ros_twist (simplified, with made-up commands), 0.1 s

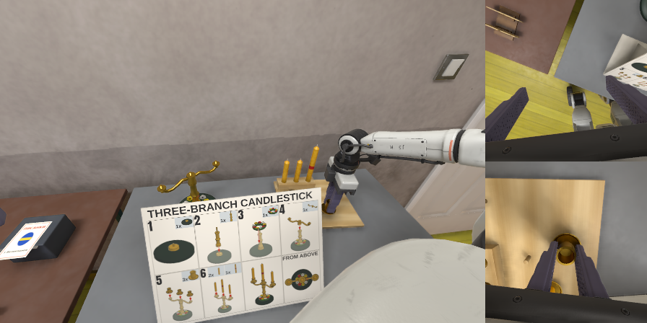R 324 -584 52, 0 0 -100, -74 67 0, 28. L 470 170 384, 0 0 -100, 0 -100 0, 128. Base. Head -38 37. Camera 139 -54 598, 63 -49 -60, -61 -79 0

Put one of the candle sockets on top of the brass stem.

right_twist: {linear: {x: 0.104, y: 0.096, z: 0.161}, angular: {x: 0.00, y: -0.01, z: 0.39}}
right_gripper: {position: 0.018}
left_twist: {linear: {x: 0.000, y: 0.000, z: 0.000}, angular: {x: 0.00, y: 0.00, z: 0.00}}
left_gripper: {position: 0.128}
cmd_vel: {linear: {x: 0.000, y: 0.000}, angular: {z: 0.00}}
head: {pan: 0.00, tilt: 0.00}
